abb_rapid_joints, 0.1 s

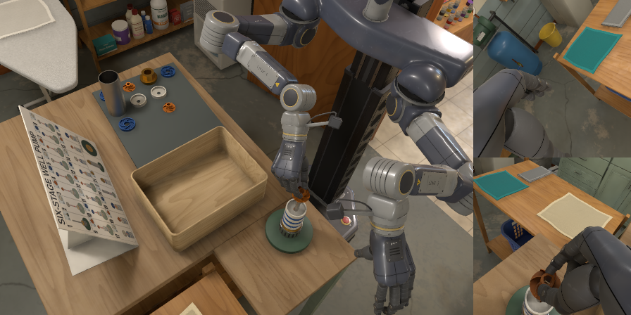R joints 5 108 -90 90 76 -58 87, 455 178 242, -12 41 -91, 96 28 0, 6, tips 16 32 124, 16 60 125, 7 44 66, -10 42 59, -22 40 54. L joints 52 101 -61 69 51 -109 64, 556 438 331, -1 0 -100, -50 -87 0, 96, tips 15 12 123, 21 -106 124, 4 -106 125, -13 -107 122, -28 -104 102. Torso joints 580. Base. Camera 965 438 1126, -42 -41 -81, -74 67 5
T_ROB_R: MoveAbsJ [4.6,107.5,-90.1,89.7,76.1,-57.8,86.7], vmax, fine, tool0;
T_ROB_R: g_MoveTo 5.5;
T_ROB_R: Set_thumb [15.5,31.5,124.1];
T_ROB_R: Set_index [15.5,60.2,125.4];
T_ROB_R: Set_middle [6.7,43.9,66.1];
T_ROB_R: Set_ring [-10.0,41.7,59.1];
T_ROB_R: Set_little [-21.7,40.2,53.8];
T_ROB_L: MoveAbsJ [51.8,100.6,-60.9,69.4,51.4,-109.1,63.5], vmax, fine, tool0;
T_ROB_L: g_MoveTo 96.0;
T_ROB_L: Set_thumb [15.1,12.0,123.1];
T_ROB_L: Set_index [21.1,-105.7,124.2];
T_ROB_L: Set_middle [4.0,-106.2,125.3];
T_ROB_L: Set_ring [-12.5,-106.9,121.6];
T_ROB_L: Set_little [-28.1,-104.4,102.2];
Set_torso [580.3];
Set_base [0.0,0.0,0.0];

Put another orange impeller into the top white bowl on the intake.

T_ROB_R: MoveAbsJ [4.3,107.0,-91.9,90.1,75.0,-56.3,87.8], vmax, fine, tool0;
T_ROB_R: g_MoveTo 0.0;
T_ROB_R: Set_thumb [16.5,35.9,123.0];
T_ROB_R: Set_index [16.0,55.3,124.0];
T_ROB_R: Set_middle [6.6,43.9,66.3];
T_ROB_R: Set_ring [-10.1,41.8,58.4];
T_ROB_R: Set_little [-21.2,40.6,53.4];
